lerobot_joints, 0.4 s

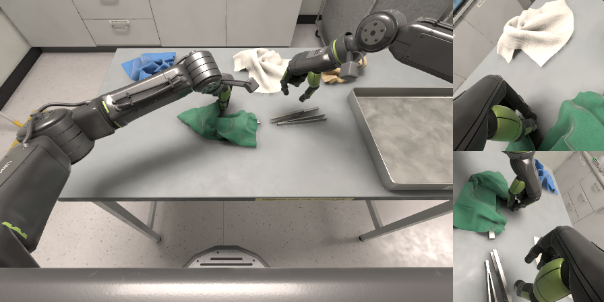R joints 89 52 -94 92 104 -50 -26, 532 -184 907, 1 1 -100, 50 87 1, 17, tips 15 24 124, 15 69 125, 6 44 74, -10 40 66, -22 39 59. L joints 64 19 -72 88 37 -73 51, 560 4 836, 0 0 -100, -96 27 0, 0, tips 13 -41 125, 17 -52 126, 7 -44 63, -10 -42 57, -22 -42 51. Torso joints 373. Base. Head 0 58. Camera 92 -2 1327, 53 0 -85, 0 -100 0
{"right_j1.pos": 89.0, "right_j2.pos": 51.8, "right_j3.pos": -93.6, "right_j4.pos": 92.2, "right_j5.pos": 104.0, "right_j6.pos": -50.3, "right_j7.pos": -25.6, "right_grip.pos": 18, "right_thumb_x.pos": 15.1, "right_thumb_y.pos": 24.5, "right_thumb_z.pos": 124.3, "right_index_x.pos": 15.0, "right_index_y.pos": 68.9, "right_index_z.pos": 125.1, "right_middle_x.pos": 6.1, "right_middle_y.pos": 43.8, "right_middle_z.pos": 74.2, "right_ring_x.pos": -9.8, "right_ring_y.pos": 40.1, "right_ring_z.pos": 66.0, "right_little_x.pos": -21.6, "right_little_y.pos": 39.1, "right_little_z.pos": 59.4, "left_j1.pos": 64.1, "left_j2.pos": 18.7, "left_j3.pos": -72.0, "left_j4.pos": 88.4, "left_j5.pos": 37.3, "left_j6.pos": -72.9, "left_j7.pos": 50.7, "left_grip.pos": 0, "left_thumb_x.pos": 13.2, "left_thumb_y.pos": -40.7, "left_thumb_z.pos": 124.9, "left_index_x.pos": 16.9, "left_index_y.pos": -51.6, "left_index_z.pos": 125.7, "left_middle_x.pos": 6.6, "left_middle_y.pos": -44.4, "left_middle_z.pos": 63.0, "left_ring_x.pos": -10.2, "left_ring_y.pos": -41.6, "left_ring_z.pos": 56.6, "left_little_x.pos": -21.8, "left_little_y.pos": -41.8, "left_little_z.pos": 51.1, "t1.pos": 372.7, "forward.pos": 0.0, "left.pos": 0.0, "turn_left.pos": 0.0, "pan.pos": -0.1, "tilt.pos": 58.0}

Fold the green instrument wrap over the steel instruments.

{"right_j1.pos": 89.0, "right_j2.pos": 51.9, "right_j3.pos": -93.6, "right_j4.pos": 92.3, "right_j5.pos": 103.9, "right_j6.pos": -50.3, "right_j7.pos": -25.5, "right_grip.pos": 18, "right_thumb_x.pos": 15.2, "right_thumb_y.pos": 24.1, "right_thumb_z.pos": 124.4, "right_index_x.pos": 14.7, "right_index_y.pos": 69.2, "right_index_z.pos": 125.1, "right_middle_x.pos": 6.0, "right_middle_y.pos": 43.4, "right_middle_z.pos": 73.9, "right_ring_x.pos": -9.8, "right_ring_y.pos": 40.1, "right_ring_z.pos": 66.1, "right_little_x.pos": -21.4, "right_little_y.pos": 39.1, "right_little_z.pos": 59.5, "left_j1.pos": 66.4, "left_j2.pos": 19.8, "left_j3.pos": -70.3, "left_j4.pos": 87.8, "left_j5.pos": 41.1, "left_j6.pos": -72.9, "left_j7.pos": 46.1, "left_grip.pos": 0, "left_thumb_x.pos": 18.1, "left_thumb_y.pos": -71.8, "left_thumb_z.pos": 110.3, "left_index_x.pos": 22.3, "left_index_y.pos": -22.0, "left_index_z.pos": 110.3, "left_middle_x.pos": 6.6, "left_middle_y.pos": -44.4, "left_middle_z.pos": 62.9, "left_ring_x.pos": -10.2, "left_ring_y.pos": -42.9, "left_ring_z.pos": 55.3, "left_little_x.pos": -21.3, "left_little_y.pos": -41.4, "left_little_z.pos": 51.1, "t1.pos": 372.7, "forward.pos": 0.0, "left.pos": 0.0, "turn_left.pos": 0.0, "pan.pos": -0.1, "tilt.pos": 58.0}
